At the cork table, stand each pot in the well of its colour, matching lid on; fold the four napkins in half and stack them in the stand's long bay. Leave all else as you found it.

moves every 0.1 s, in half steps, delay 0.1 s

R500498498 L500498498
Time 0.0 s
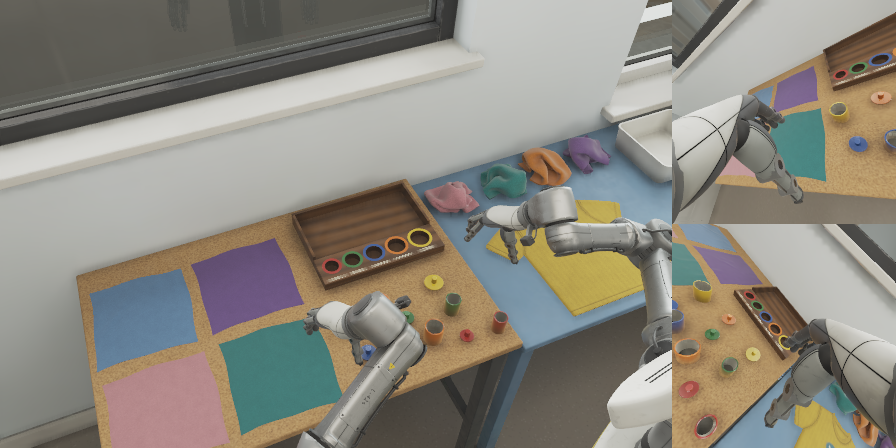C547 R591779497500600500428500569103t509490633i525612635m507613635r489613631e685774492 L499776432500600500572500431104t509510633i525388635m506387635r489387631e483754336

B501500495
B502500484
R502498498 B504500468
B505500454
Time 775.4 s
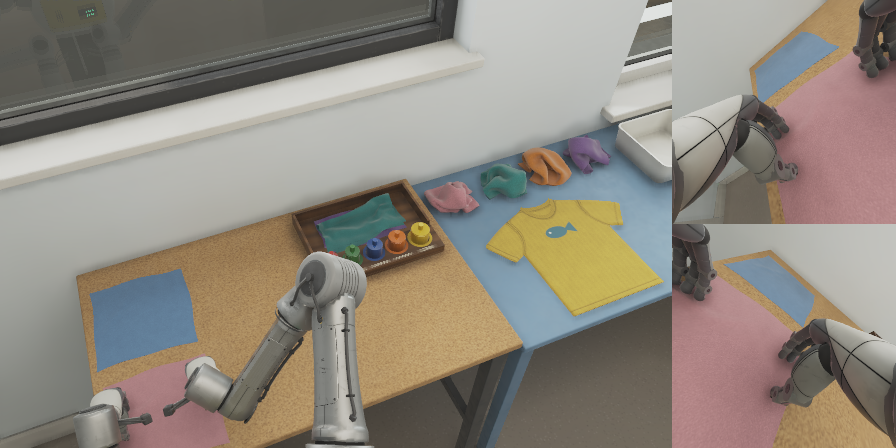C547 R419827429500600499463501593046t514522634i525581636m506587635r489582632e496722427 L377827412500600500538500407048t514479634i525413636m506417635r489418632e310786342

Rt500509497i499493498m500492499r500498500 Lt500499500i499504500m500501500
Rt500499500i500496499m500499500r500498500 Lt501484496i499514498m500504499r500503500
Rt500500501i500495500m500497500r500495500 Lt503472490i498523495m500508497r500504500
Rm500496501 Lt503469488i498525494m500510497
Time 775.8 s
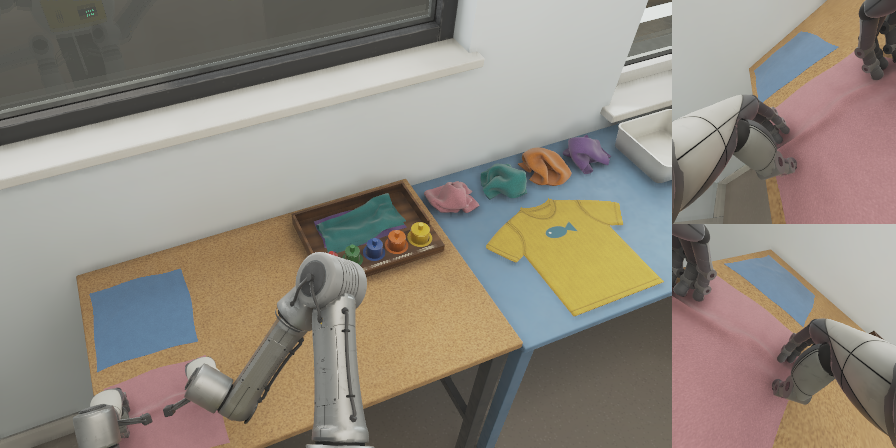C547 R419827429500600499463501593035t515528633i525574635m506586635r489575632e496722427 L377827412500600500537500407026t516466633i525420635m506426635r489426632e310786342

Rt500502501m500492501 Lt501479491i499518495m500509497r500504500
Rt500502500m500489500 Lt496521508i501491504m500496503r500500499
Rt500506498i500497499m500498499 Lt497510505i500498502m500497502r500503500
Rt502520494i499489497m500496498r500499500 Lt498499501i500504500m500501501r500505500
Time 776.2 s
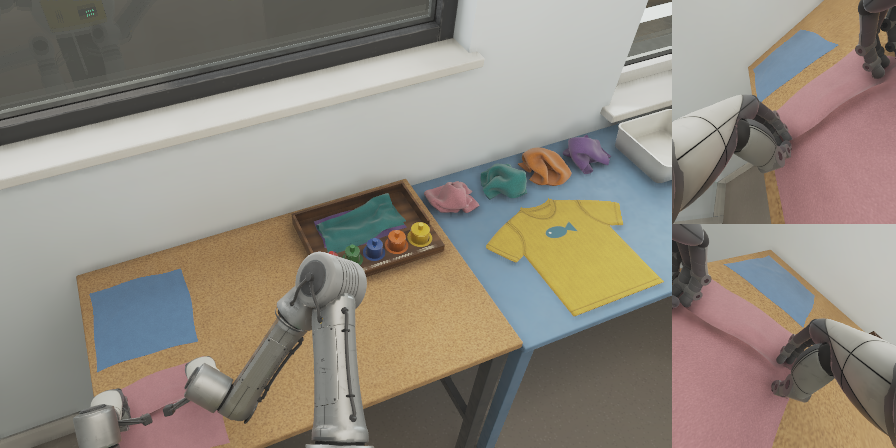C547 R419827429500600499463501593031t515529635i525572635m506581636r489572632e496722427 L377828411500600499537499407000t519451628i524435633m506434633r489429631e310786342

R500498500500500500500t503530489i498482495m500494498 L500500500t501487496i500506499m500504499r500506500
Rt503528488i498483494m500492498 Lt500489497
Rt501517492i499489496m500494498r500498500 Lt499494498i500504499m500503499r500503500
R502498498t501517492i499487495m500496499r500497500 L502498498t499494498m500503500
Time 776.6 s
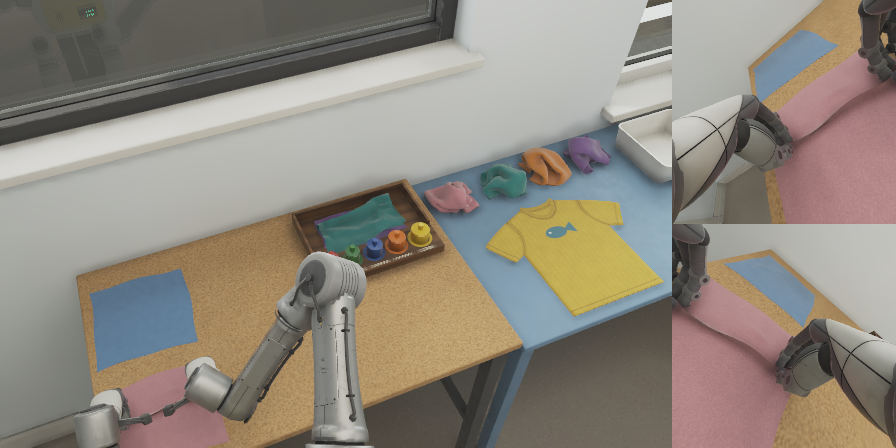C547 R419827429500600499463501593004t519548629i524562633m506574633r489571632e496722427 L377827412500600499537499407000t518452630i524437633m506436633r489435631e310786342

Rt501517492m500497500 Lt499494498i499505499r500502500
Rt500513495i498488496m500499501r500497500 Lt499498500i499503500r500502500
Rt499505499i499491498m500501501 Lt499502501i500501500m500500501
Rt499500501i499494499m500503501r500497500 Lt499503501r500502500
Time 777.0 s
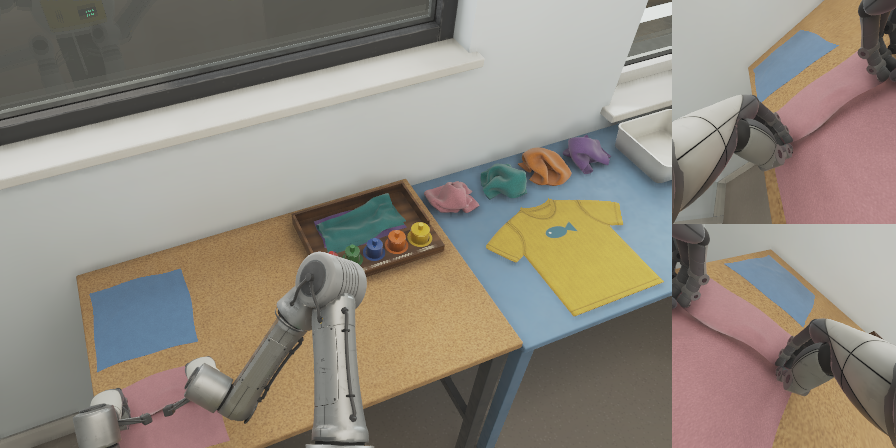C547 R419827429500600499463501593001t519550629i524563634m506570633r489568632e496722427 L377827411500600499537499407000t518453631i524437634m506437634r489438631e310786342

Rt498497502i500495500m500503502 Lt499504502i500499501
Rt498496502i500497499r500498500 Lt499504502i500498501
Rt498495502i500499500 Lt499504501r500501500
Rr500498500 Lr500502500
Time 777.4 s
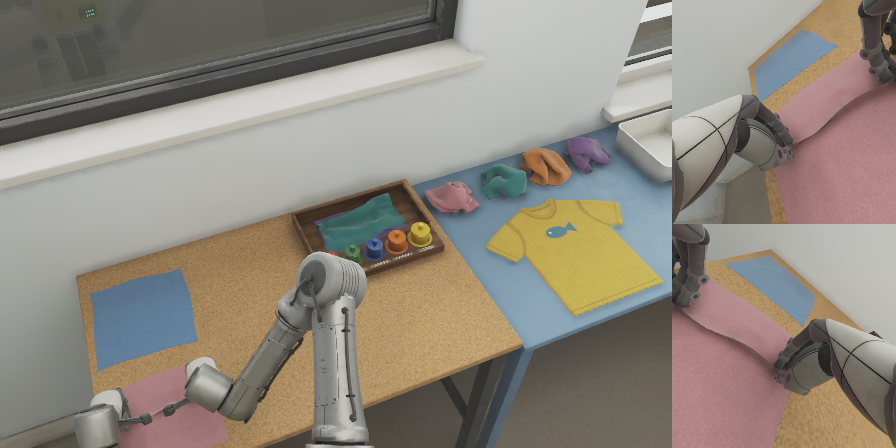C547 R419827429500600499463501593005t518545632i525560634m507573635r489565632e496722427 L377827411500600499537499407004t517457633i524437634m506437634r489439631e310786342

Rt499497501m500501500
Rt499497501 Lt499501501
Ri500501500
Lt500501501
Rt500499500 Li501498501
Rt500499500
Rt499497500i500502500r500502500 Lt499504501i500497501m500498501r500497500
R502498498t498491501i500508501m500502500r500508500 Lt498510501i500492501m500492501r500490501
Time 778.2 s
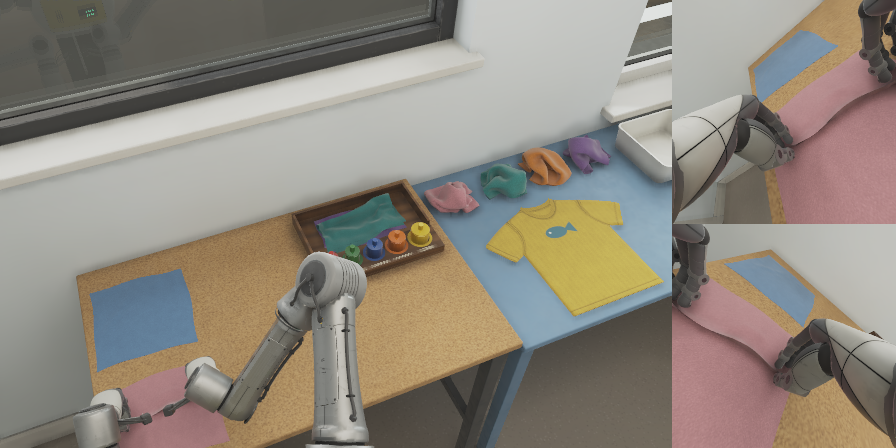C547 R419827429500600499463501593012t517540634i525562635m507574635r489563632e496722427 L377827411500600499537499407006t517459634i525437635m506437635r489441631e310786342

R502496498t498487500i500514501m500503500r500513500 L502498498502500500500t497516501i500487501m500487501r500485500
R502494498502500502500t498488500i500512500 Lt497516500i501487500m500488500r500489499
R502494496r500507500 L502496496502500502500t498512499i500490500m500492500r500491499
R504494496502500500500i500503500 L502494496t499508499i500494500m500496500
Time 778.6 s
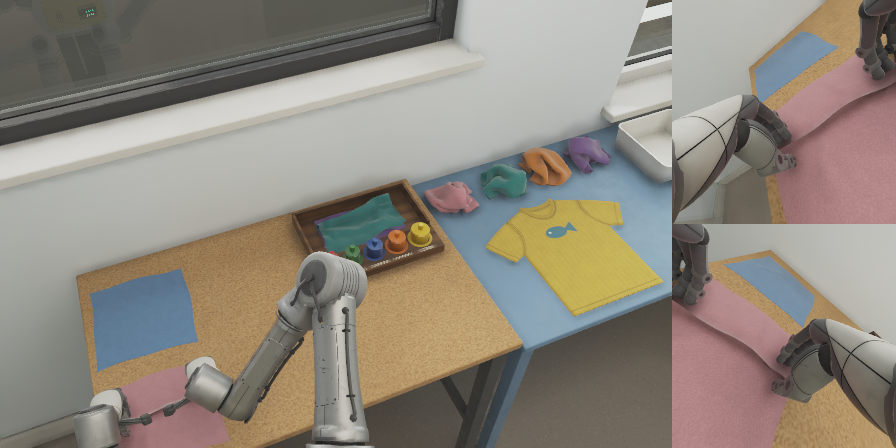C547 R419827429500600500463500593032t515528634i525574635m507577635r489575632e497722427 L377827411500600500537500407030t515472635i525426635m506426635r489427631e310786342

R504494496504500500500 L502492496502500500500t500502500i500499500m500499500
R502494496 L502492496504500500500t500499500i500502500
R502496494502500502500 L502494496t500497500
R502496494 L502496494502500502500
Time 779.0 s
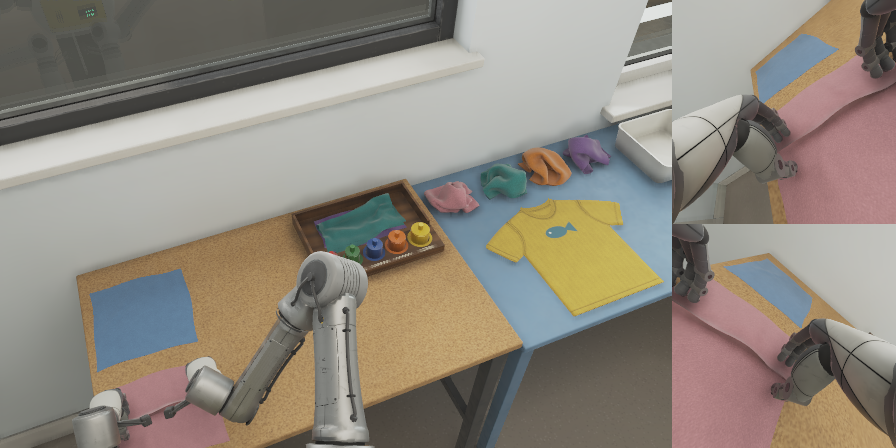C547 R420826428499600502463498593036t514524634i525577635m507577635r489578632e497722427 L377826411500600502537502407039t514478634i525421635m506422635r489423631e310786341

R504498496502500502500 L504496494502500502500
R504498496504500500500 L504498494502500502500
R504500494 L504500494
R502502494 L502502494502500500500
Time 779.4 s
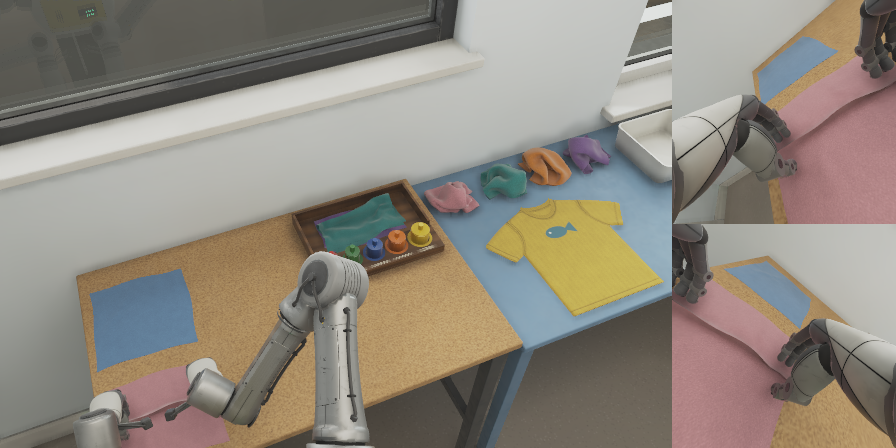C547 R420825427499600503463496593036t514524634i525577635m507577635r489578632e497722427 L377825410499600503537504407037t514476634i525423635m506422635r489423631e310786341

R502502496 L502502496
R502502496500500502500 L502502496
R502502498
R502502498 L502502498
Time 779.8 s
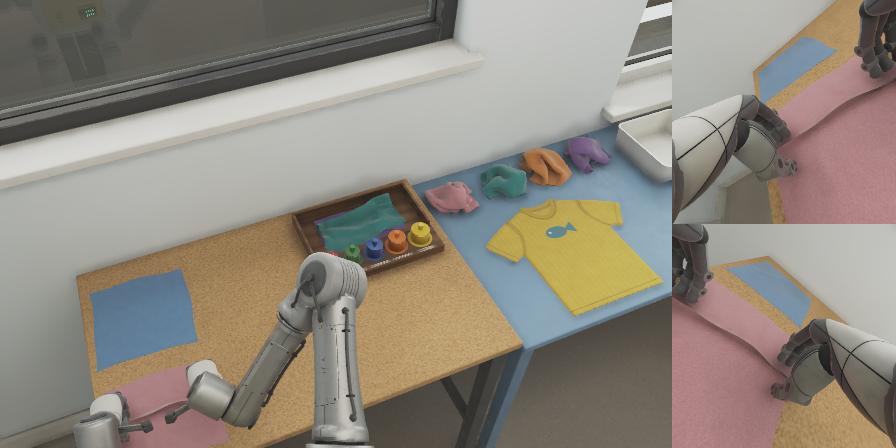C547 R420826427498600504463496593036t514524634i525577635m507577635r489578632e497723427 L377826409499600504537504407037t514476634i525423635m506422635r489423631e310787341

hold
hold
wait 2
R502500498 L502500500
R502502500 L502502500
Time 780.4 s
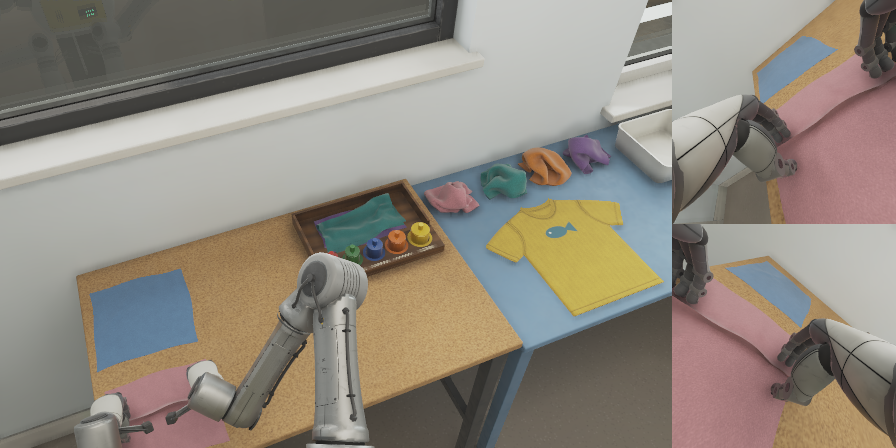C547 R420826427498600504463496593036t514524634i525577635m507577635r489578632e497723428 L378827409499600504537504407037t514476634i525423635m506422635r489423631e310787341

R500504500 L502504498
R500504498 L500506498
hold
Lt500501501
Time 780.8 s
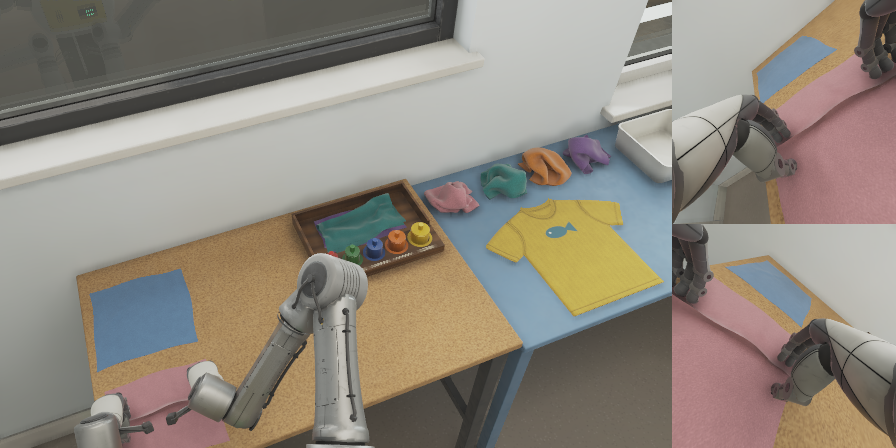C547 R420827426498600504463496593036t514525634i525577635m507577635r489578632e497724428 L378827409499600504537504407036t514475634i525423635m506422635r489423631e310787341

R500502500
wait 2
Rt500499501
R500502500 L500504500
hold
R500504502t500499500 L500504502
R498502504t500499500 L498506504
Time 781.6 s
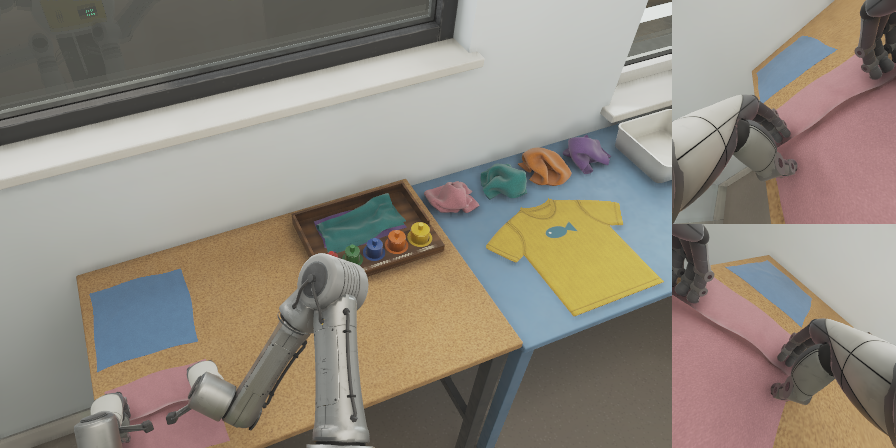C547 R420827427498600503462496593036t514524634i525577635m507577635r489578632e497724428 L378827410499600504537504407037t514476634i525423635m506422635r489423631e310787341

R498502506502502500500 L496506506
R496502508 L496504508
R496502510 L494504510
R496502512t501504500 L494504510t501495499
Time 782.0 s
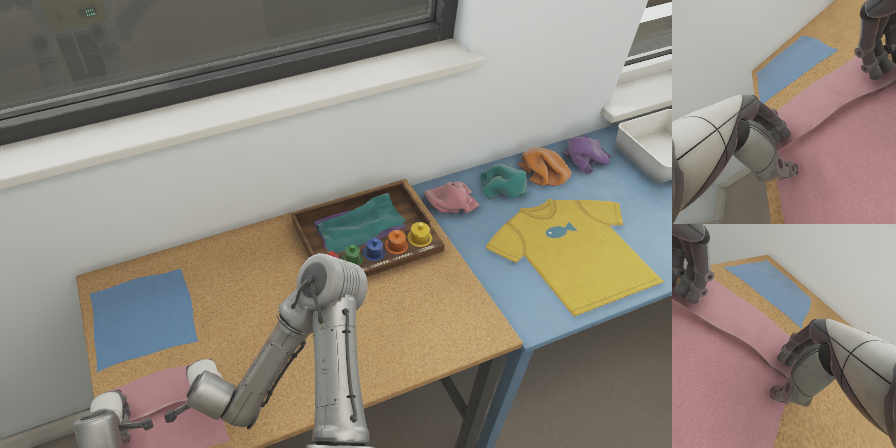C547 R420827428498600504463496593041t513520635i525577635m507577635r489578632e496724428 L377827411499600503537504407041t513480635i525423635m506422635r489423631e310787341

R498502510 L496504510t501494499
R498504508t501507499 L496504508t501492499
R498504506t501508499 L498504506t502491499
R498502506 L498504506t502491499
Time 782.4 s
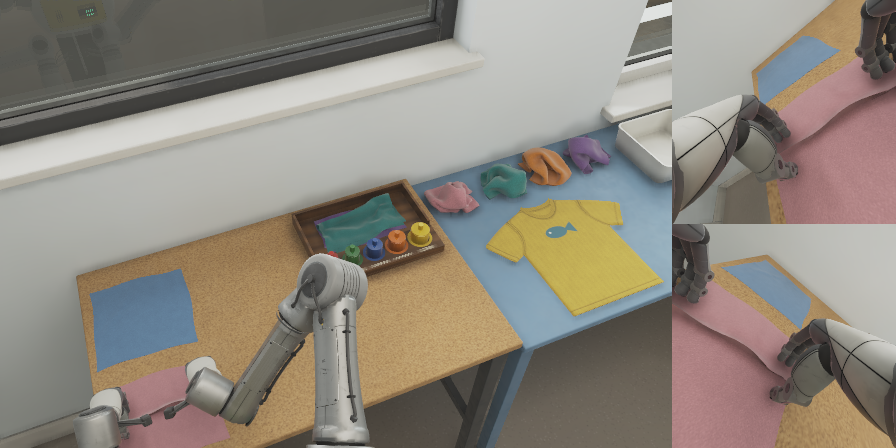C547 R419827429498600503463496593041t513519635i525577635m507577635r489578632e497724428 L376827413499600503537504407041t514480634i525423635m506422635r489423631e310787341

Rt501508499 Lt502490499
Rt501506499 L498504502502500502500
Rt501505499 L500504500t502491499
Lt502491499
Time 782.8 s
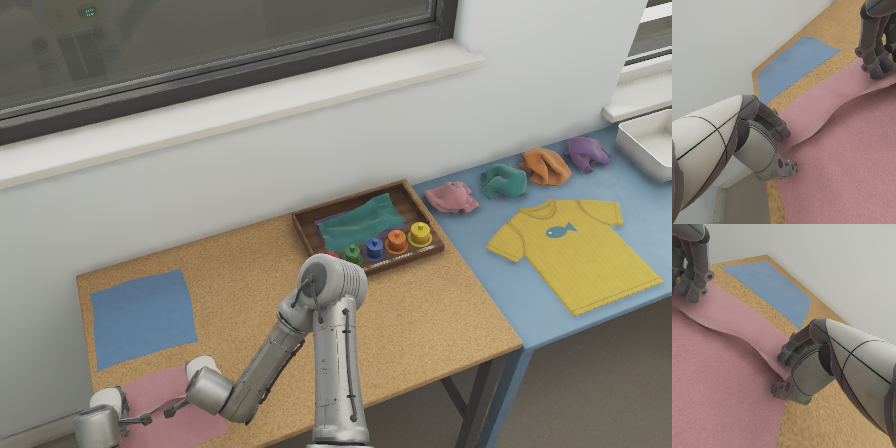C547 R419827430498600504463496593034t515527634i525577635m507577635r489578632e497724428 L376827413499600504537504407038t514477634i525423635m506422635r489423631e310787341

Rt500501500
hold
Rt500499500
Rr500498500
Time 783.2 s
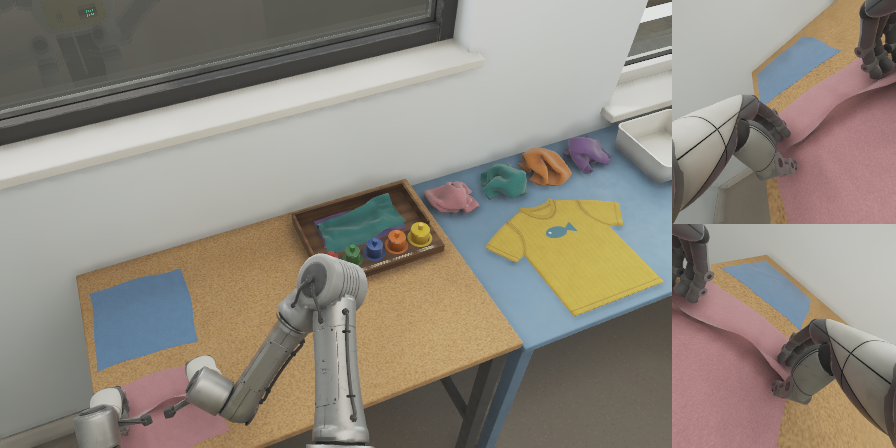C547 R419827430498600504463496593033t515528634i525577635m507577635r489578632e497724428 L376827413499600504537504407036t514474634i525423635m506422635r489423631e310787341

Rt500502500i500496500m500496500r500495500 Lt501495500i500504500m500504500r500503500
R502500498t500502501i500495500r500494500 Lm500505500r500504500
Ri500495500m500495500r500494500 L500502500i500504500m500505500r500504500
Rt500503500i500495500m500495500r500494500 Lt501494500i500504500m500505500r500504500
Rt501504500i500495500r500494500 L500504500t501494500i500504500m500505500r500504500
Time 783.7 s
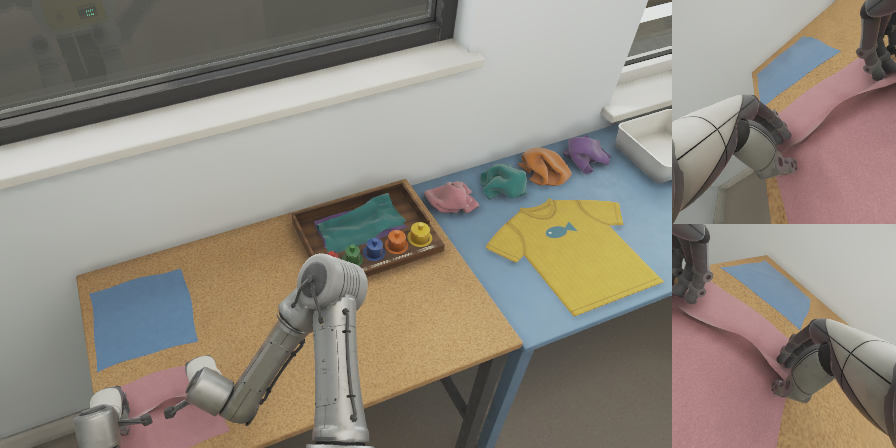C547 R419827430498600504463495593027t515529634i525573635m507573635r489572632e497724428 L376827413499600504537504407031t514474635i525427635m506427635r489426631e310787341

Ri500495500m500495500r500494500 Lt501493500i500504500m500505500r500504500
Rt501505500i500495500m500495500r500494500 Lt501492499i500505500m500505500r500504500
Rt501505500i500495500m500495500r500494500 Lt502491499i500504500m500505500r500504500
Rt501506500i500495500m500495500r500494500 Lt502491499i500505500m500505500r500504500
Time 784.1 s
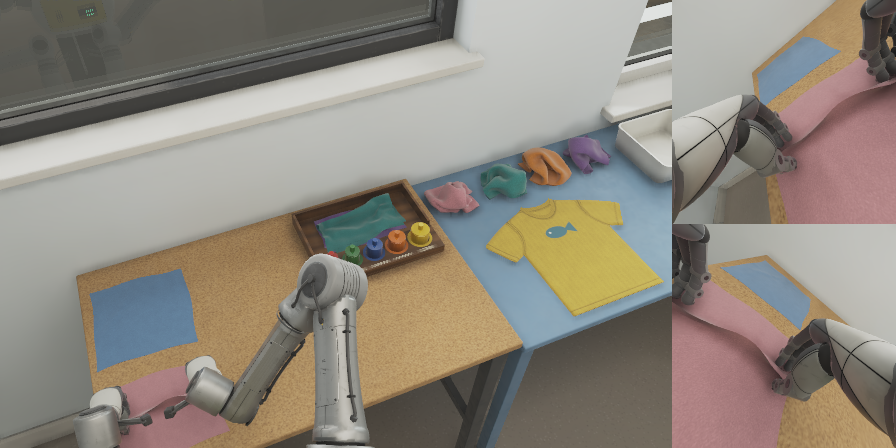C547 R419827430498600504463496593019t515531635i525566636m507567635r489564632e497724428 L376827413499600504537504407023t515472635i525432635m506433635r489431631e310787341

Rt501507500i500495500m500495500r500494500 Lt502490499i500505500m500505500r500504500
Rt501506499i500494500m500495500r500494499 Lt502490499i500505500m500505500r500504500
Rt500502499i500494500m500495500r500494499 Lt502490499i500505500m500505500r500504500
Ri500494500m500495500r500495500 Lt502490499i500505500m500505500r500504500
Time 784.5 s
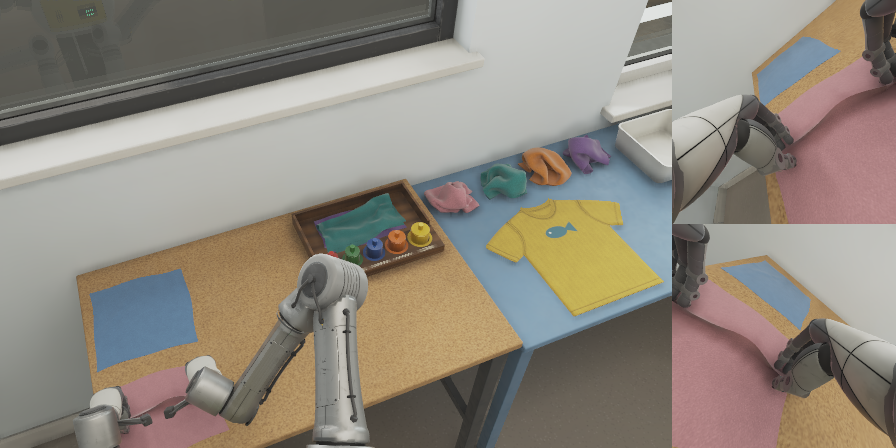C547 R419827430498600504463496593009t516534635i525560636m507561635r489556632e497724428 L376827413499600504537504407013t515469635i525438635m506440635r489437631e310787341

Ri500494499m500495500 Lt502489499i500505500m500505500r500504500
Ri500494499m500495500 Lt502488499i500506500m500505500r500504500
Rm500495500 Lt502487498i500506499m500505499r500504500
Rt501512497i499495498m500498498 Lt503485498i500505499m500503500r500504500
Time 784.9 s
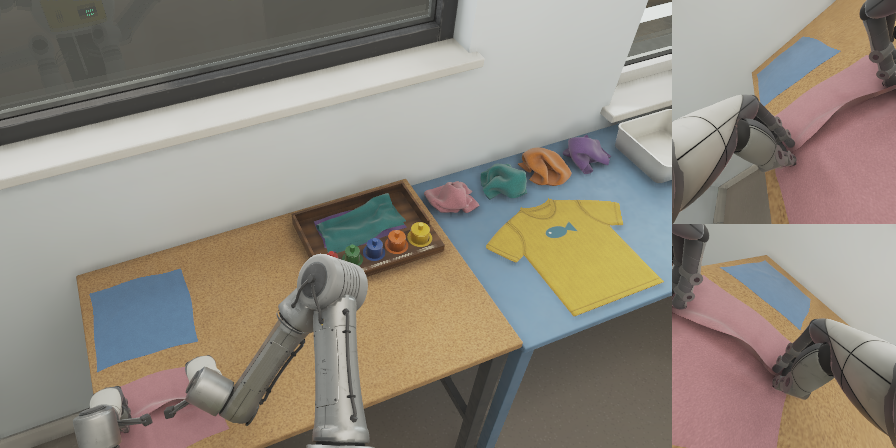C547 R419827430498600504463495593003t516534634i525553635m507555636r489551632e497724428 L376826413499600504537504407006t515467637i525444636m506446636r489442631e310787341

Rt503526491i497489495m499494496 Lt502486498r500504500
Rt505537484i495484492m499491494 Lt502488498r500505500
Rt504536484 Lt502483495i498505498m500503498
Rt504535484m499490495 Lt504470488i496513494m500507496
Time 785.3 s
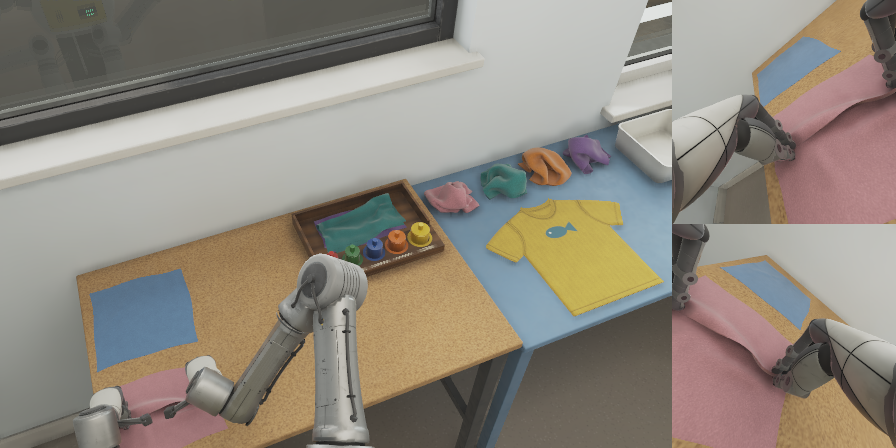C547 R419827430498600504463495593000t516538634i525549634m507554635r489551632e497724428 L376826413499600504537504407000t517459636i525448635m506449636r489448631e310787341

Rt504535484m499489495 Lt506459480i494519491m499511494
R502500498t504535484i495483491 Lt505461480i494520490
R502500496t504535484 L500502498t505462480
Rt504535484m498490495 L502502496t505462481i494519491
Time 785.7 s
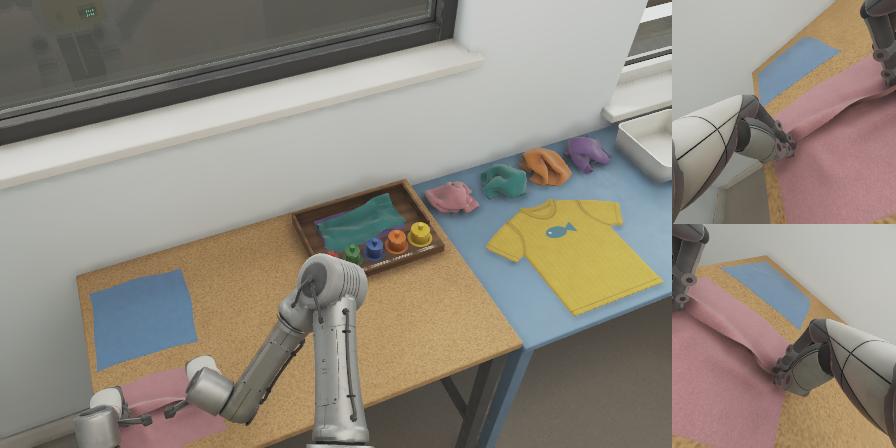C547 R419827430498600504463495593000t517540634i525550634m507552635r489551632e497724428 L376827413499600504537504407000t518455635i526449635m507451635r489449631e310787341

R502500496t504534484 Lt505463481
R502500494t504534483 L502502496t505463481
Rt504533484 Lt505463481i494520490
R502498496t504533484 L502502496t505463481
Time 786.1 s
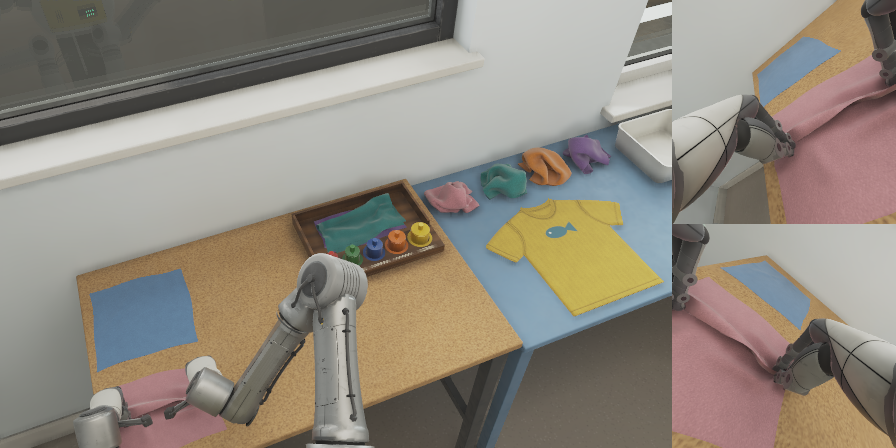C547 R419827430498600504463495593000t517542634i524552635m503549634r489550631e497724428 L376827413498600504537505407000t518454635i525447635m507451635r489449631e310787341

R502498496t504533484i494480490 Lt505464481
R502498496t504533484 L502502496t505464481
R502500496t504532484i494480490 L502500496t505464481
Rt504532484 Lt505465481
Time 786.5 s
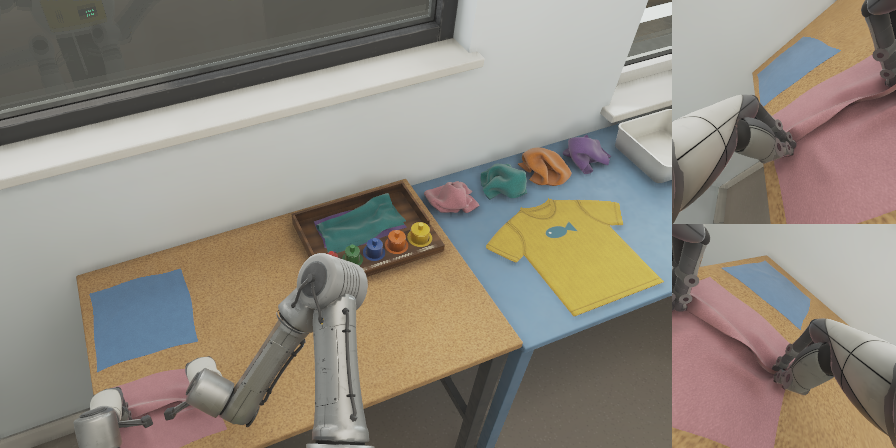C547 R419827429498600504463495593000t517542634i526552635m503549634r489550631e497724428 L376827413498600504537505407000t518453635i526447635m507451635r489449631e310787341

Rt504532484 Lt504465482
Rt504532484 Lt504465482
Rt504532484 Lt504465482
Rt504532484 Lt504465482
Rt504532484 Lt504465482
Rt504532484 Lt504465482
Rt504532484 Lt504465482
Rt504532484 Lt504465482
Rt504532484 Lt504465482
Rt504532484 Lt504465482
Rt504532484 Lt504465482
Rt504532484 Lt504465482
R502498498t504532484 L502498498t504465482
R502496498t504532484 L502496498t504465482
R502492500t504532484 L502492498t504465482
R500488500t504532484 L502488500t504465481m499508495
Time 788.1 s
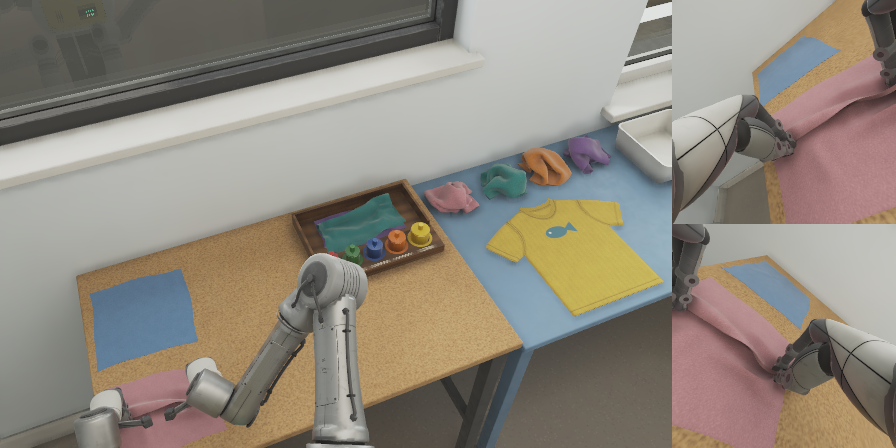C547 R419826429498600504463495593000t517542634i526552635m503549634r489550631e497724428 L376827412498600504537504407000t518452635i526447636m507451635r489449631e310787341

R500484498498500500500t504532484 L500484500498500500500t504465481
R500480498t504532484 L500480498t504466481
R502478498498498498500t504532484 L502476498498500498500t504467482
R502478498498498498500t504532484 L502476498t499504501i498500500m501489504r500496500
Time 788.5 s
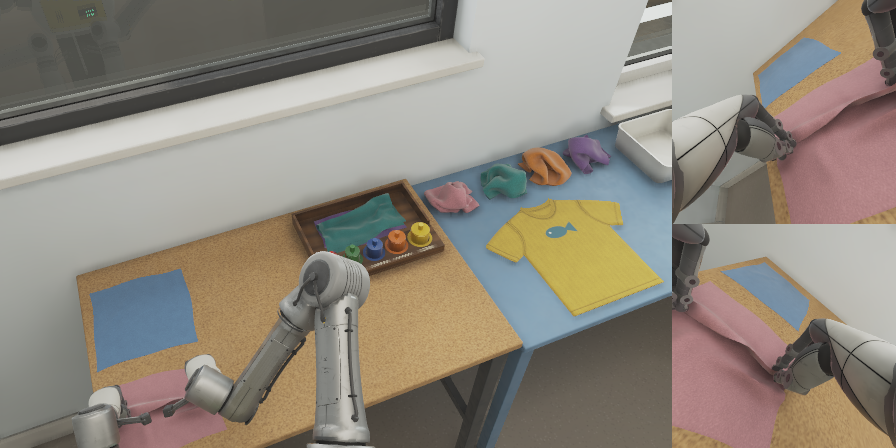C547 R419823429498600503463496593000t517542634i526552635m503549634r489549631e498722427 L376824412498600503537504407000t518450634i527445636m505456632r489449631e310785342

R500478500t504532484e500476490 L500476498498500500500
R500478500498500500500t504532484e502478490 L500476500498500500500i498501499
R500476498t504532484 L500478500i499501499
R502478498498500498500t504532484 L502478498498500500500t500501499
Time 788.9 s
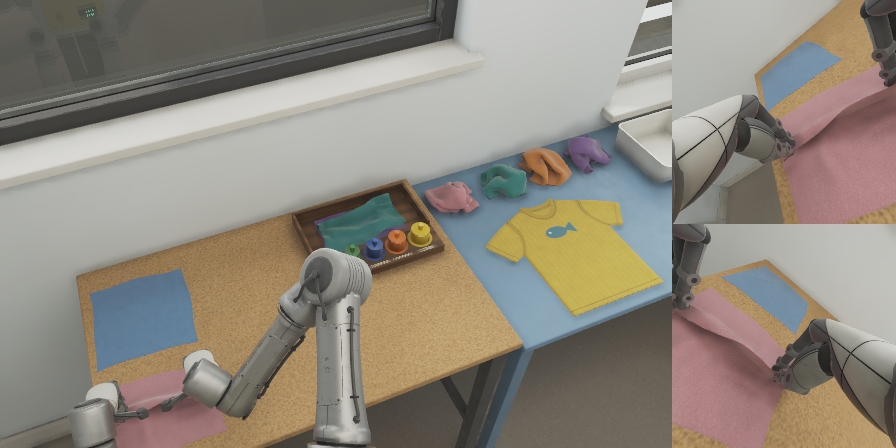C547 R419819429499600502462498593000t517542634i526552635m503549634r489549631e499717425 L376819412499600502537502407000t518453635i526443636m506450633r489446631e310782343

R502482500t504532484 L502480498i500502499
R502484500t504532484 L500484500498500500500t500500499i499503499
R500488498t504532484 L500488500t500498499i499504499m500496502
R500492498498500500500t504532484 L502492498
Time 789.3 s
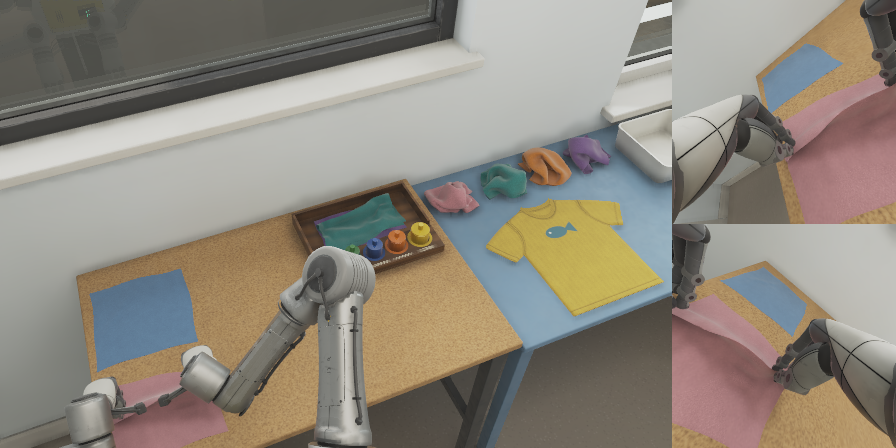C547 R419815429500600501462499593000t517542634i526552635m503549634r489550631e500713423 L376815412500600501537501407000t518453634i526443636m506450633r489445631e310780344

Rt504532484 L502494498
R502496498t504532484
Rt504532484
Rt504532484
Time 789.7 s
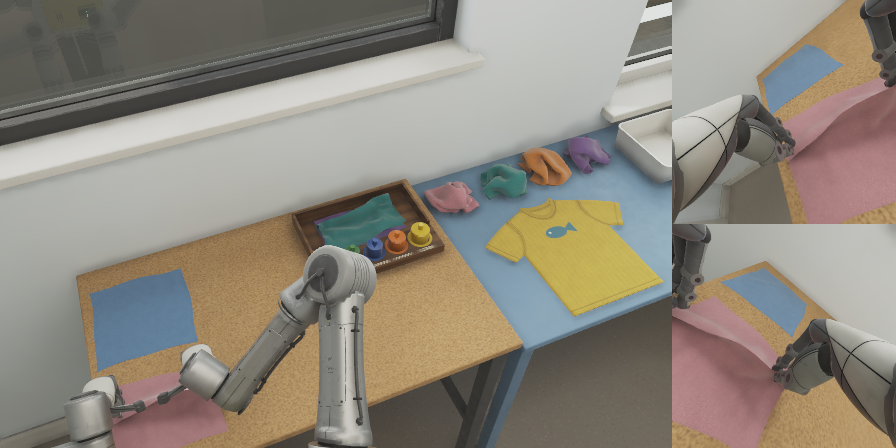C547 R419814429500600500462500593000t517542634i526552635m503549634r489550631e501712423 L376814412500600500537500407000t518453633i526443636m506450633r489445631e310779344

Rt504532484 Lm500496502
Rt504532484 Li499503499
Rt504532484
Rt504532484 Lt500499499
Rt504532484
Rt504532484 Li500502499
Rt504532484 Lr500499500
Rt504532484 Lt499505500i501495501m500492501r499493501
R500496498t504532484 L502500498t497519501i502481502m500482502r499480502
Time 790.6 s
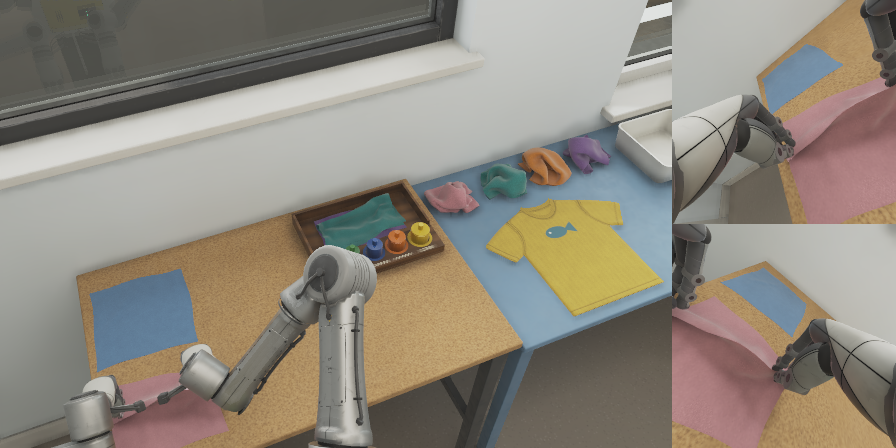C547 R419814429500600500462500593000t517542634i526552635m503549634r489550631e501712423 L376814412500600500537500407000t518454633i526444636m506446635r489445631e310779344

R500494498t504532484 L502502500t495530500i501474501m500472501r500476501
R502492498t504532484 Lt496525500i500477500m500480500r500477499
R502492496t504532484 L500502500i498486498m500486498
R502490496t504532484 L502504500500500498500m500494499
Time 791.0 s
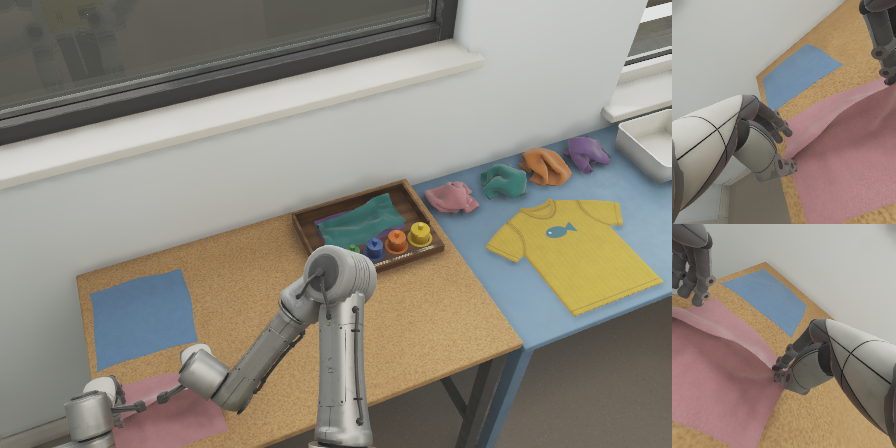C547 R419813429500600500462500593000t517542634i526552635m503549634r489550631e501712422 L376815413500600500537500407045t513481634i527419637m506420636r489420632e310779344

R500488496t504532484 L502506500t500501500i499498499
R500488496t504532484 L502506500m501499500
R500488496t504532484 L502504500
R502488496502502500500t504532484 L502504500t500499500i499501500
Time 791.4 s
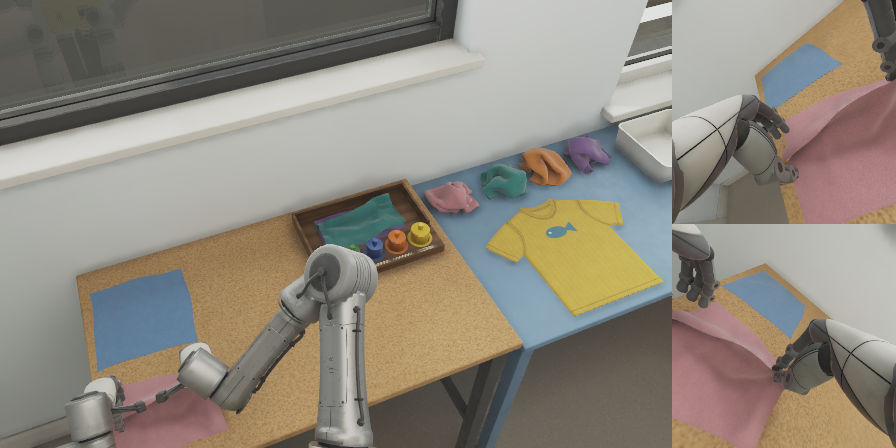C547 R419811428500600500462500593000t517542634i526552635m503549634r489550631e501710422 L377816413501600500537500407055t513485634i526413636m506414635r488414631e310780344

R502488496t504532484 L502506500
R500488496t504532484 L502506500
R500488496t504532484 L502504500
R500488496t504532484 L502504500e498494500
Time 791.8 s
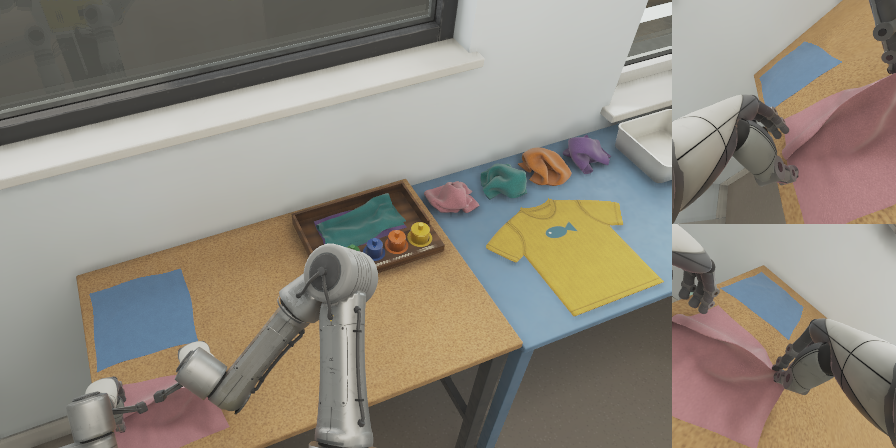C547 R419809428500600500463500593000t517542634i526552635m503549634r489550631e501708420 L377818413500600500537500407054t513484634i525414636m507414635r488414631e310782344

R500490498t504532484 L502504500e498494500
R502490498t504532484 Le500502500
Rt504532484 L502500500
R500496496t504532484 L502500500
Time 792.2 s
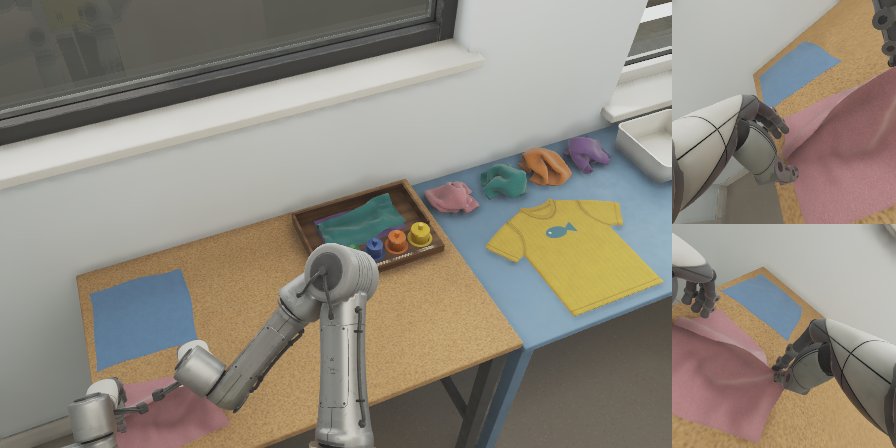C547 R419807427500600500463500593000t517542634i526552635m503549634r489550631e502707420 L377819413501600500537500407054t513484634i525414636m507414635r488414631e310781344

Rt504532484
Rt504532484
R502498500t504532484
Rt504532484
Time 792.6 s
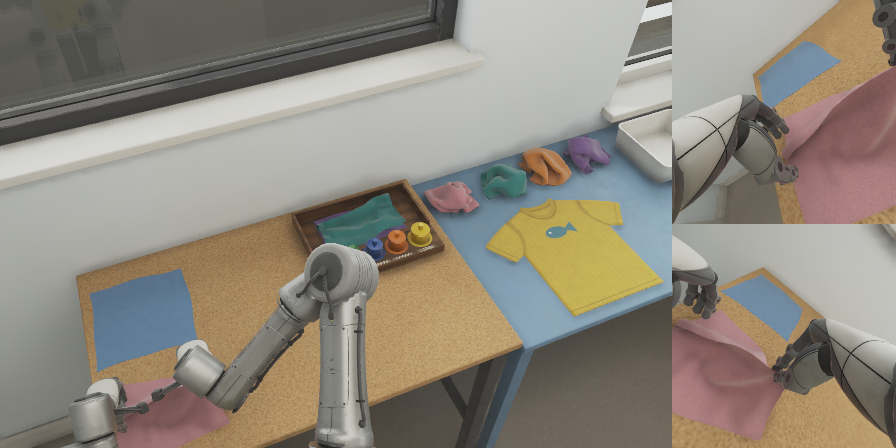C547 R419807427500600500463500593000t517542634i526552635m503549634r489550631e501707420 L377819414501600500537500407054t513484634i525414636m507414635r488414631e310781344

R502498498t504532484
Rt504532484
Rt504532484
Rt504532484
Rt504532484
Rt504532484
Rt504532484 Lt499503500i500497500m500496500r500497500
Rt504532484 L502500498t499506500i500493500m500493500r500493500
Rt504532484 Lt498509500i500490500m500490500r500490500
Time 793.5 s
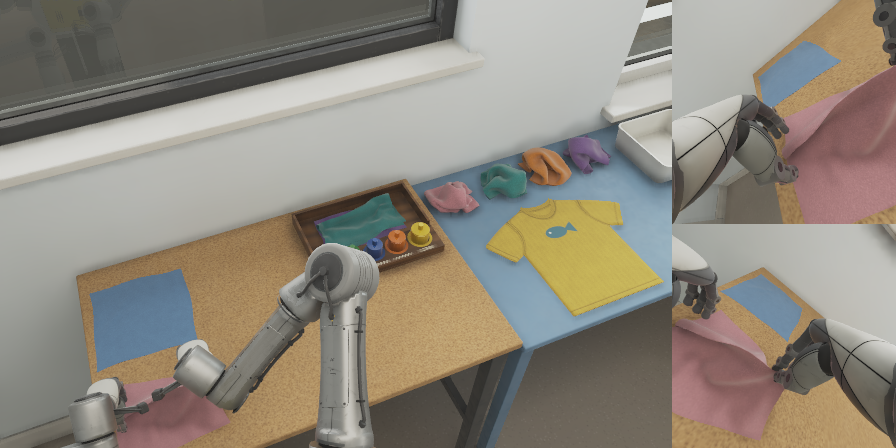C547 R419807427500600500463500593000t517542634i526552635m503549634r489550631e502707420 L377819414501600500537500407055t513485634i525414636m507413635r488413631e310781344

Rt504532484 L504500498502502502500t499508500
Rt504532484 L506500498
Rt504532484 L506502498504500502500
Rt504532484 L506502498
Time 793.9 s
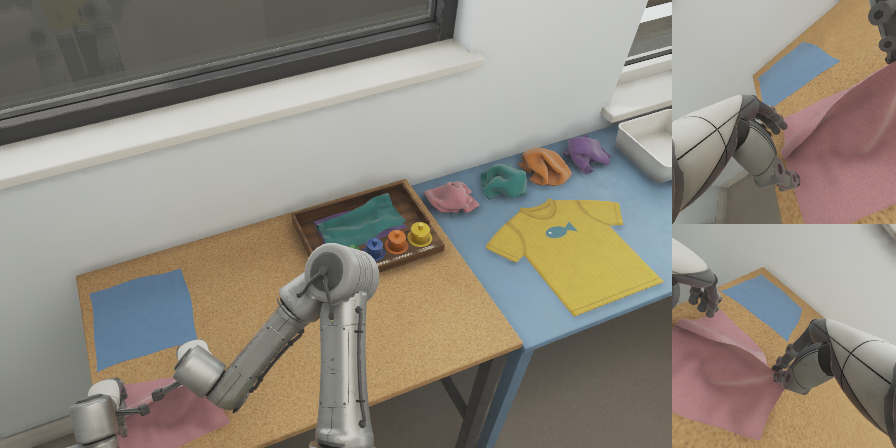C547 R419807427500600500463500593000t517542634i526552635m503549634r489550631e501707420 L377819414500600501536501407074t511494634i525404636m507404635r488403631e310782344

Rt504532484 L508502498504500502500
Rt504532484 L508502498506500502500
Rt504532484 L508504498504500502500
Rt504532484 L506506498502500502500
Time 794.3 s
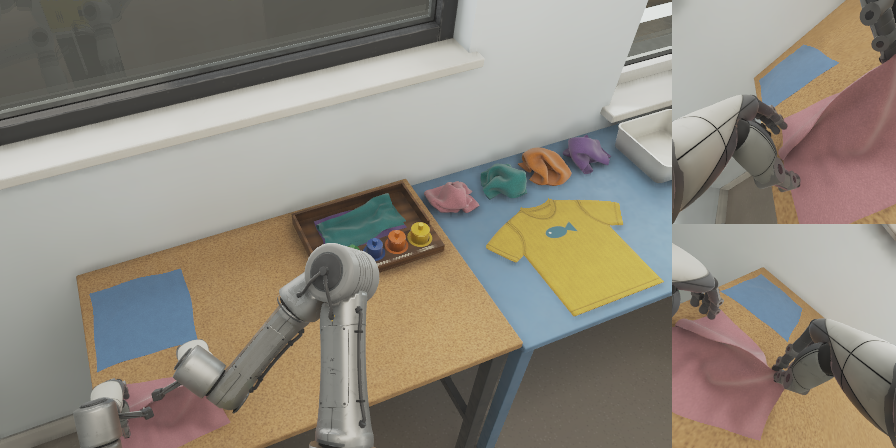C547 R419807427500600500463500593000t517542634i526552635m503549634r489550631e501707420 L379820414498600504537505407075t511495634i525404636m507404635r488403631e311783345

Rt504532484 L504508498
Rt504532484 L502510498
Rt504532484 L502510498
Rt504532484 L502510498
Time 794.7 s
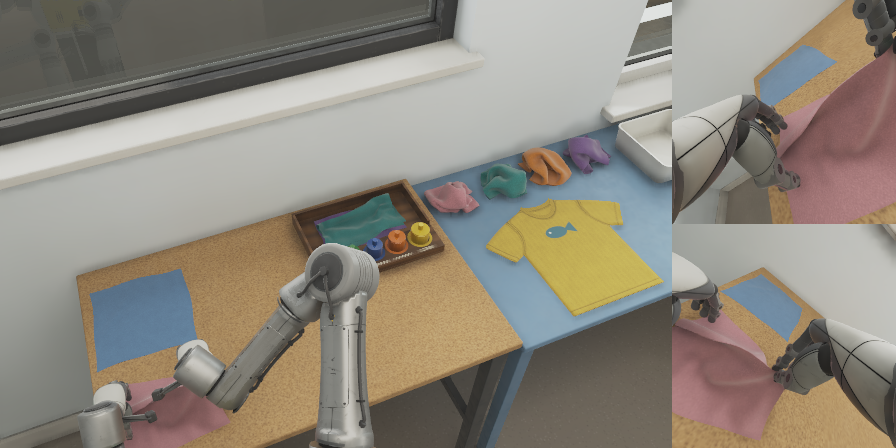C547 R419807427500600500463500593000t517542634i526552635m503549634r489550631e502707420 L379822414498600505537506407075t511495634i525404636m507404635r488403631e312785345

Rt504532484 L502510498
Rt504532484 L502510498
Rt504532484 L502508498
Rt504532484 L502506498
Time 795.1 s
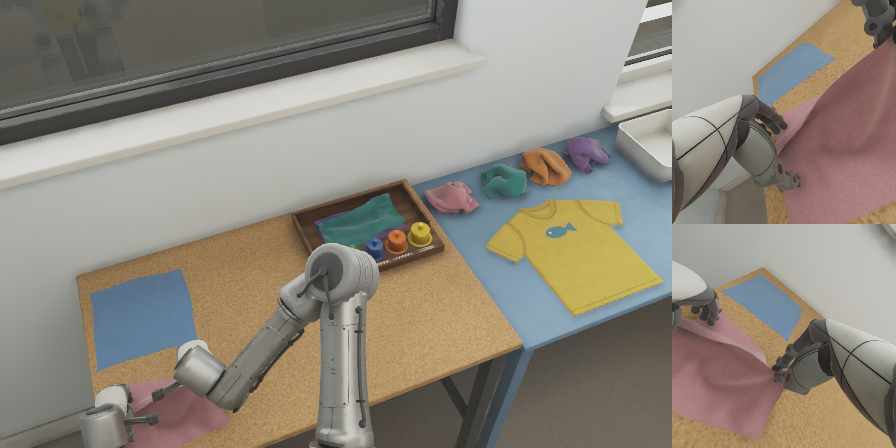C547 R419807427500600500463500593000t517542634i526552635m503549634r489549631e502707420 L379825413498600505537506407075t511495634i525404636m507404635r488403631e312787344

Rt504532484 L502504498
Rt504532484
Rt504532484
Rt504532484
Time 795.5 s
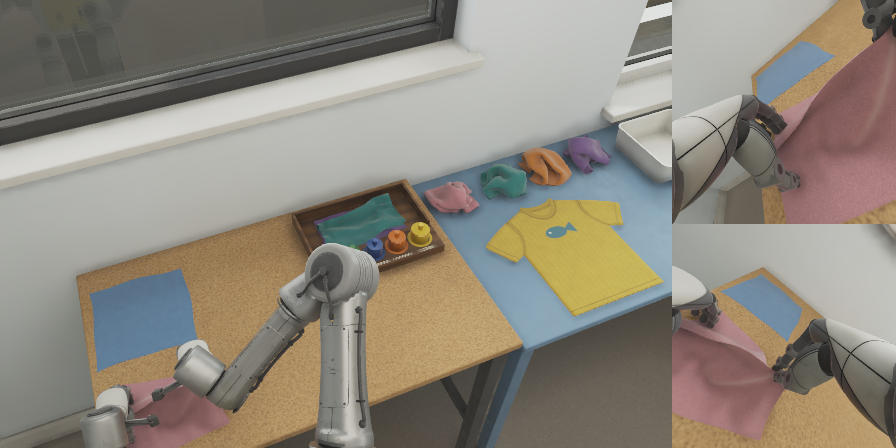C547 R419807427500600500463500593000t517542634i526552635m503549634r489549631e502707420 L379826413498600505537506407075t511495634i525404636m507404635r488403631e312788344

Rt504532484
Rt504532484
Rt504532484 L500500500
Rt504532484
Rt504532484 L502502498
Rt504532484 L502502498
Rt504532484 L502502498
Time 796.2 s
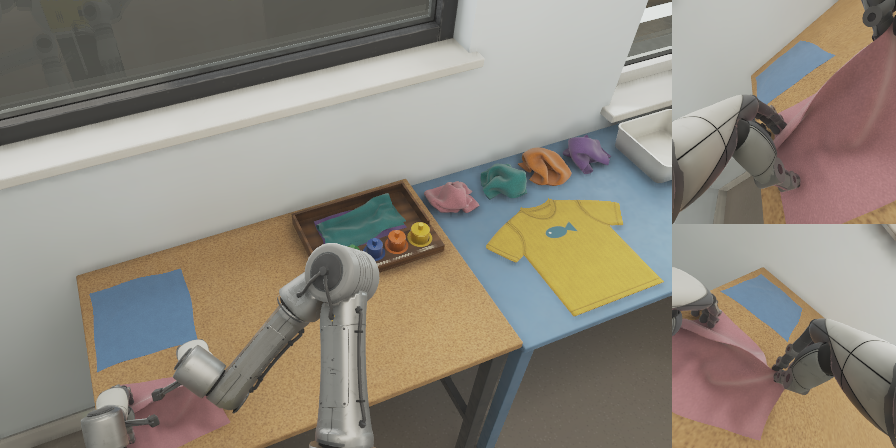C547 R419807427500600500463500593000t517542634i526552635m503549634r489550631e502707420 L379826413498600505537506407075t511495634i525404636m507404635r488403631e312788344

Rt504532484 L500502498
Rt504532484
Rt504532484
Rt504532484 L500502500
Rt504532484
Rt504532484 L500502502
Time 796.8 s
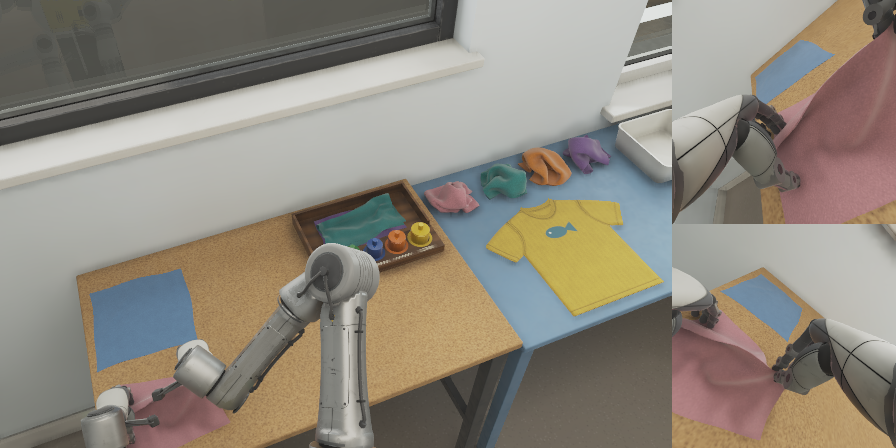C547 R419807427500600500463500593000t517542634i526552635m503549634r489549631e501707420 L379827413498600505537505407075t511495634i525404636m507404635r488403631e312788344

Rt504532484 L498500504
Rt504532484 L498500506
Rt504532484 L496500508t500498501
Rt504532484 L496500508t501496501
